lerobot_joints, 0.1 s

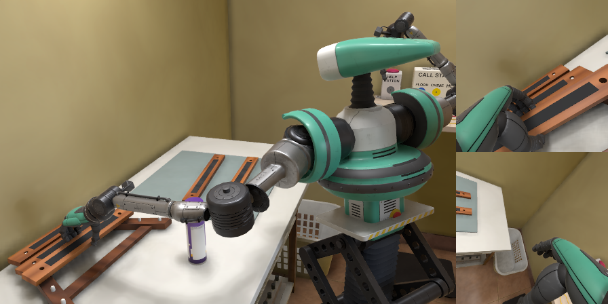R joints 125 89 -64 117 -83 104 -151, 366 -370 380, 0 0 -100, 100 0 0, 96, tips 15 -12 123, 21 106 124, 4 106 125, -13 107 122, -28 104 102. L joints 120 119 -113 83 87 -35 -1, 346 748 56, 24 4 -97, -80 -56 -22, 44, tips 15 -16 124, 21 -74 126, 4 -74 126, -12 -75 121, -27 -71 109. Torso joints 217. Base. Camera -752 877 698, 82 -45 -36, -49 -87 -3
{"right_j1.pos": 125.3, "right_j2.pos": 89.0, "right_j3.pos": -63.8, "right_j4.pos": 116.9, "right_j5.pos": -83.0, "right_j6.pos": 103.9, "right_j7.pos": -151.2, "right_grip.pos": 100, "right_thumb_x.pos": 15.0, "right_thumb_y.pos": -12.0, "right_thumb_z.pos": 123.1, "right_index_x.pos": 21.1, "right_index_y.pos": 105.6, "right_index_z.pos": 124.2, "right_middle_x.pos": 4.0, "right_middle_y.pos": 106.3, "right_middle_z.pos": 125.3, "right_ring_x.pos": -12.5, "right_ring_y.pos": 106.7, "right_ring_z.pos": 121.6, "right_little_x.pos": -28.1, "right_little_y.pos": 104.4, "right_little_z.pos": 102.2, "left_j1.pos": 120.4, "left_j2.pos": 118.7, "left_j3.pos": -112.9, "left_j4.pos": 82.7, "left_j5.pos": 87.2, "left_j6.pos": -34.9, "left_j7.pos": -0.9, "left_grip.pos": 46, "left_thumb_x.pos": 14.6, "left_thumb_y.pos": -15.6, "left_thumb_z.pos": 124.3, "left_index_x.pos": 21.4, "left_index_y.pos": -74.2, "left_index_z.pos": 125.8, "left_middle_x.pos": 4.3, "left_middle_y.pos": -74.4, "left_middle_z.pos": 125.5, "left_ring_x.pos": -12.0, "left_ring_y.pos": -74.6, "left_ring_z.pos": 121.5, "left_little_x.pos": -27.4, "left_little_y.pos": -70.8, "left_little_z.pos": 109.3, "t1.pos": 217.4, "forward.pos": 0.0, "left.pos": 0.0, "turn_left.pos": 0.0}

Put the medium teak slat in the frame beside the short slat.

{"right_j1.pos": 125.3, "right_j2.pos": 89.0, "right_j3.pos": -63.8, "right_j4.pos": 116.9, "right_j5.pos": -83.0, "right_j6.pos": 103.8, "right_j7.pos": -151.2, "right_grip.pos": 100, "right_thumb_x.pos": 14.9, "right_thumb_y.pos": -12.0, "right_thumb_z.pos": 123.1, "right_index_x.pos": 21.1, "right_index_y.pos": 105.6, "right_index_z.pos": 124.2, "right_middle_x.pos": 3.9, "right_middle_y.pos": 106.3, "right_middle_z.pos": 125.3, "right_ring_x.pos": -12.6, "right_ring_y.pos": 106.7, "right_ring_z.pos": 121.6, "right_little_x.pos": -28.2, "right_little_y.pos": 104.3, "right_little_z.pos": 102.2, "left_j1.pos": 120.6, "left_j2.pos": 118.5, "left_j3.pos": -114.2, "left_j4.pos": 82.3, "left_j5.pos": 87.6, "left_j6.pos": -33.7, "left_j7.pos": -1.3, "left_grip.pos": 30, "left_thumb_x.pos": 15.1, "left_thumb_y.pos": -34.3, "left_thumb_z.pos": 121.0, "left_index_x.pos": 20.9, "left_index_y.pos": -64.9, "left_index_z.pos": 123.7, "left_middle_x.pos": 4.6, "left_middle_y.pos": -67.5, "left_middle_z.pos": 123.6, "left_ring_x.pos": -12.4, "left_ring_y.pos": -72.1, "left_ring_z.pos": 121.3, "left_little_x.pos": -27.2, "left_little_y.pos": -71.3, "left_little_z.pos": 109.3, "t1.pos": 217.4, "forward.pos": 0.0, "left.pos": 0.0, "turn_left.pos": 0.0}
